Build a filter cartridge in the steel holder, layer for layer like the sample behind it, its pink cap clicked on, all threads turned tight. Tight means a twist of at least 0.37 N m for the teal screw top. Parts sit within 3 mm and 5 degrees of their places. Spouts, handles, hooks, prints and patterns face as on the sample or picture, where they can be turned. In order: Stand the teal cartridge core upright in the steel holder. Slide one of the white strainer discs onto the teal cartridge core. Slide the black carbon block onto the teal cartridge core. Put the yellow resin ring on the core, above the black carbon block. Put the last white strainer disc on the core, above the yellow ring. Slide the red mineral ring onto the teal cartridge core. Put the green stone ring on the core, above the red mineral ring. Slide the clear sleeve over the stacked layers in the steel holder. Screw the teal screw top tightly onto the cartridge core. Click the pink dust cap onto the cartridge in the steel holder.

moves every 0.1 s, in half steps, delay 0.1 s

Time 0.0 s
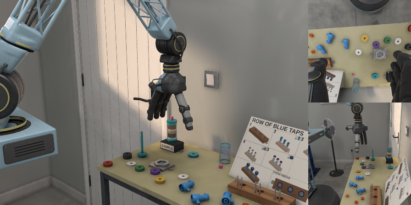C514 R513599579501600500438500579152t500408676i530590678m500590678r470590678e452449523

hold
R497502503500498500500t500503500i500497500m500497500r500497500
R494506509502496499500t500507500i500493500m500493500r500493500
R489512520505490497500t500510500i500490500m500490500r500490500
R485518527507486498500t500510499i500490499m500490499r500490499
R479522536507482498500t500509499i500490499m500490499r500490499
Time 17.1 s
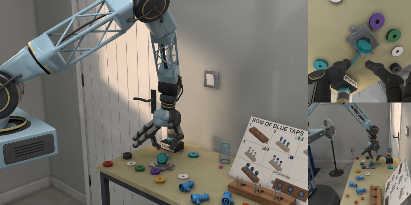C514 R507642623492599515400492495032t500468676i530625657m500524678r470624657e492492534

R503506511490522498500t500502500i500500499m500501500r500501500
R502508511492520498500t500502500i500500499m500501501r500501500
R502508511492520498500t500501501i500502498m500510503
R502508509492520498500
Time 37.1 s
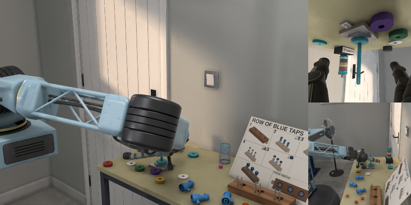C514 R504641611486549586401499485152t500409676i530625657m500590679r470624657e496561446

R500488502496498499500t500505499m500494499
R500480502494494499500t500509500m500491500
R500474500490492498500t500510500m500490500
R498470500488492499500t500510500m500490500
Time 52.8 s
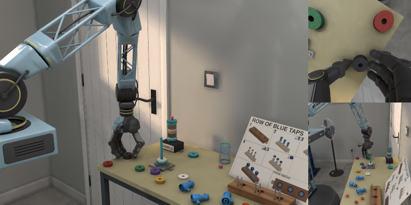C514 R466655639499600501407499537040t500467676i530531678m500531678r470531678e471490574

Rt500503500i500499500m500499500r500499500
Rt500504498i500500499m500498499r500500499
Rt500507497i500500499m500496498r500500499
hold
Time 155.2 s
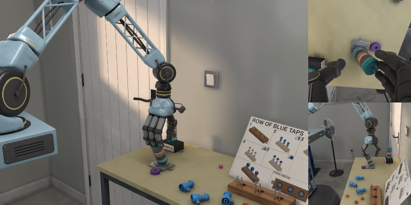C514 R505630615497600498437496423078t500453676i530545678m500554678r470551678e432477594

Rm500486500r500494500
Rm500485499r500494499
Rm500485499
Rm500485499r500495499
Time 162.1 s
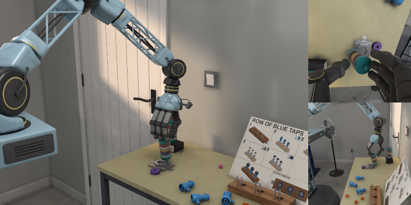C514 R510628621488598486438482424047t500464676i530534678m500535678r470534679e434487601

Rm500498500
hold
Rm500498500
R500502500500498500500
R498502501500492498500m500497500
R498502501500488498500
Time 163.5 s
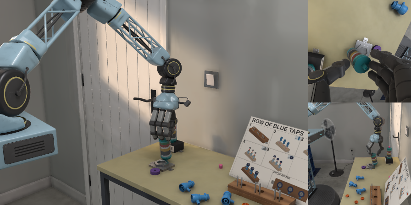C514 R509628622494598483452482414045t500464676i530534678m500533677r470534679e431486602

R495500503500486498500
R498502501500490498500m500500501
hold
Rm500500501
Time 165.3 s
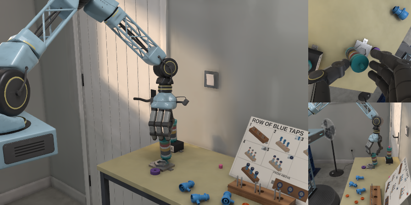C514 R507628621498598483458483411048t500463676i530535678m500535678r470535679e429484602

R497500495504500499500t500497500m500503500
R499502496509500498500i500502500
R499502498511500497500
R499502496515500496500
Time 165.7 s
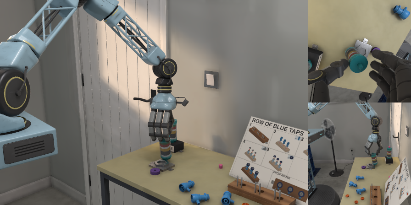C514 R507628620498599487458487410053t500461676i530538678m500537678r470538679e429482600

R499504496517500496500
R499506496519500496500
R501506496519500496500
R499506496520500494500
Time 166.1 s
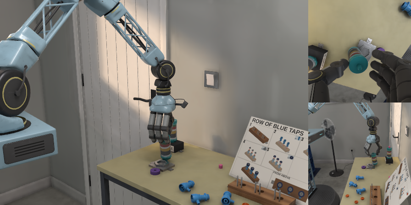C514 R507630620502600500458501409054t500460676i530538678m500538678r470538679e433476593

R499502498518500494500
R499504498517500496500
R500502498515500497500
R501502496511500498500
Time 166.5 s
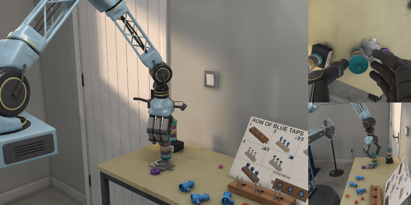C514 R507630619505599511458512410054t500460676i530538678m500538678r470538679e438471585

R500500500507500498500
hold
hold
hold
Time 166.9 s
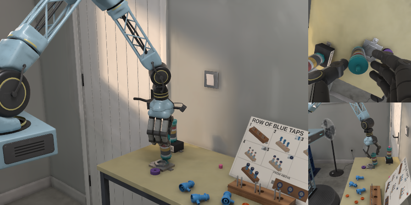C514 R507630619506599514459515410054t500460676i530538678m500538678r470538679e440470583

R502500500t500502500i500498500m500498500r500497500
R503500503i500499500r500498500
Rt500506499i500497500m500496499r500496499
Rt500503500m500497500
Rt500505500i500494500m500495500r500494500
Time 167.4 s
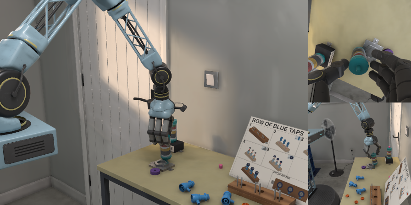C514 R507630620506599514458515410050t500462676i530536678m500536678r470536678e440470583

Rt500504500m500495500
Rt500499500i500495500m500499500r500495500
Rt500499500i500495500r500495500
Ri500495500r500496500
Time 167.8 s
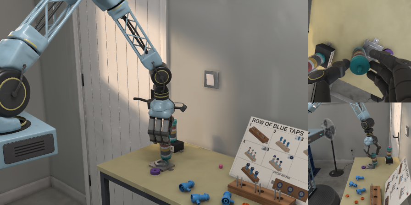C514 R507630620506599514458515410046t500464676i530530678m500533678r470529678e440470583

Rt500504499i500500499m500498499r500499499
Rt500509498i500499499m500495499r500498499
Rt500513497i500497499m500493499r500496499
hold
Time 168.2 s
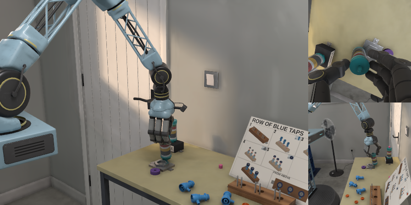C514 R507630620506599514458515410044t500465675i530528677m500533678r470527677e440470583

Ri500496499m500490498
Rt500509498m500488497r500497499
Rt500509498i500498500m500487497
hold
hold
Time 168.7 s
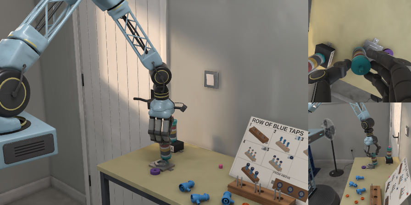C514 R507630620506599514459515410043t500469675i530523677m500535679r470522676e440470583

R497492497500498500500
R495484495498498501500
R496484493495496503500
R498490493493496502500
R496496493491494502500
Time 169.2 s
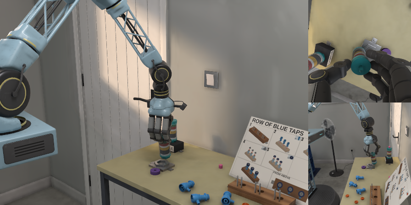C514 R507628619504599512460513409043t500469675i530523677m500535679r470522676e438469583

R496496493491494502500
R495498495491494504500
R497500495491494504500
R498500493491494504500
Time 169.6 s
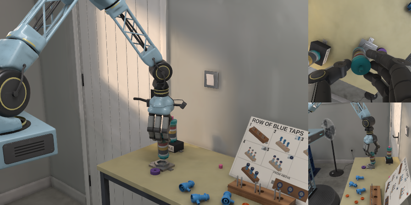C514 R506628617503600507463508407043t500469675i530523677m500535679r470522676e436470585

R496500493491494504500
R497502495491494502500
R497506495491494502500
R497508495491496502500
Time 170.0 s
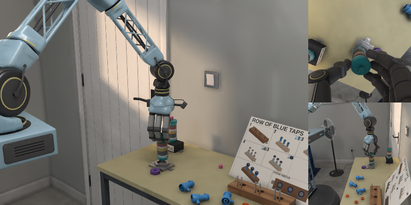C514 R505628616500600500468500405043t500469675i530523677m500535679r470522676e434473589

R497508495493496502500
hold
hold
hold
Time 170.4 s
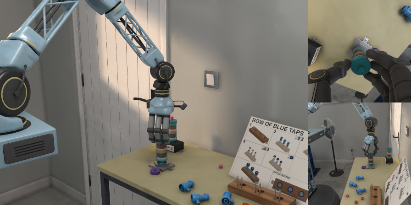C514 R504630615499600497470496405043t500469675i530523677m500535679r470522676e434475591

hold
R500500500
R500500500498500501500
hold
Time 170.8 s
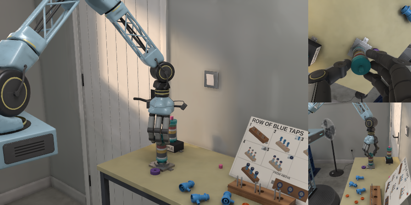C514 R505630615499600497470496405043t500469675i530523677m500535679r470522676e434475591

R500500500
R500500498
R500500498498500501500
hold
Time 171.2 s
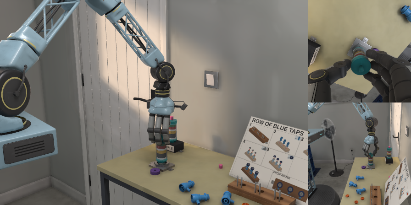C514 R505630615498600496470495405043t500469675i530523677m500535679r470522676e434476592

hold
hold
R500500498
Ri500499500m500486497r500499500
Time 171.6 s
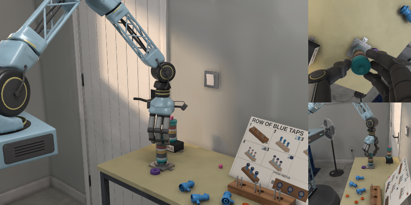C514 R505630615497600495470494405043t500469675i530523677m500535679r470522676e434476592

R500502500
R500502500
hold
R500502498
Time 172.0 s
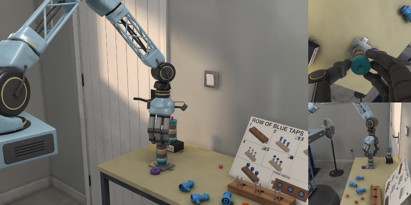C514 R505631615497600495470494405043t500469675i530522677m500535679r470521676e434476593

R500502498
hold
R498500500
R498500500
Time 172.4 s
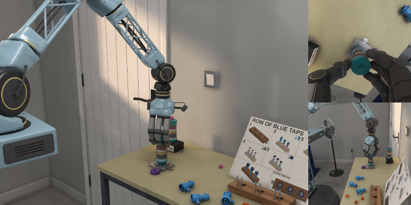C514 R505632615497600495470494405043t500469675i530522677m500535679r470521676e435477593

hold
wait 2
R500500498
R500502498
R500504500
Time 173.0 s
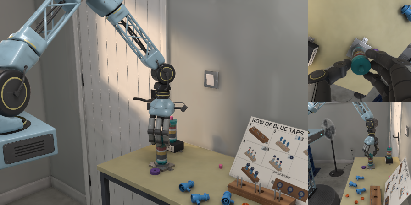C514 R505632615498600495470494405043t500469675i530522677m500535679r470521676e435477593

R500504500
R500504500
R500504498
hold
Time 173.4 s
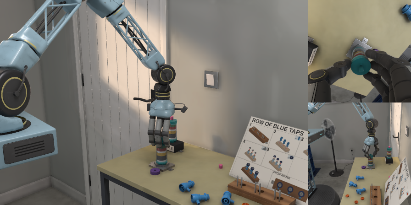C514 R505633615497600495470494405043t500469675i530522677m500535679r470521676e435477593

Rt500509498m500485496r500499500
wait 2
Rt500505499m500492498
R500500500t500501500m500500501r500501500
Rt500499500i500501500m500501500
Rm500501500
R500498500502500499500t500499500i500502500r500502500
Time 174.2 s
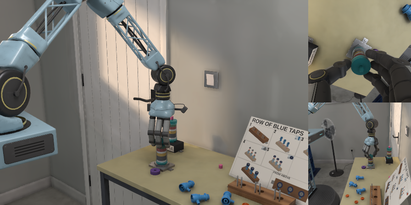C514 R505633615497600495470494405045t500468676i530522677m500537679r470522677e435477593

R498496500505500497500t500499500i500502500m500501500
R496494499505500497500t500495499i500506500m500505499r500506500
R498494501505500497500t500489500i500514501m500507499r500514501
R498496501t500487500i500517501m500509499r500517501
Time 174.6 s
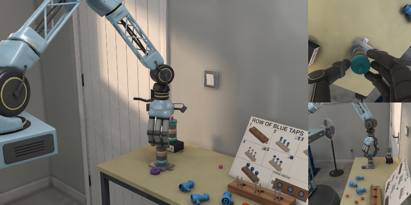C514 R504632615499600497470497405051t500465675i530526677m500539679r470526677e435476592

Rt500492501m500505500r500514501
Ri500508501m500502500
Rm500499500
Ri500502500m500498500r500502500
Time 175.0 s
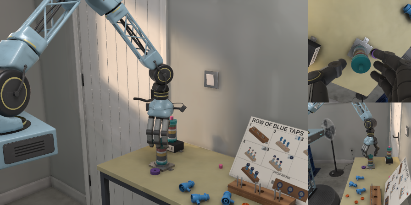C514 R504632615500600498470498405067t500455676i530541678m500545678r470541678e435475591

R500500500500476500500m500497500
R498500501502436500500
R498500500501404502500t500503500i500497500m500497500r500497500
R498498500501390502500t500502500i500499500m500499500r500499500
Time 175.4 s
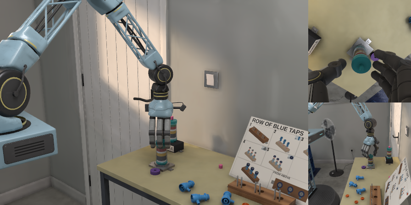C514 R504632615500600498497498400065t500455676i530542678m500543678r470542678e437474589

R498498500501406502500t500509498i500495499m500496499r500496499
R498498500500446502500t500503500i500498500m500497500r500498500
Rt500506499i500497500m500497500r500497500
R500500502t500498501i500500501r500500501
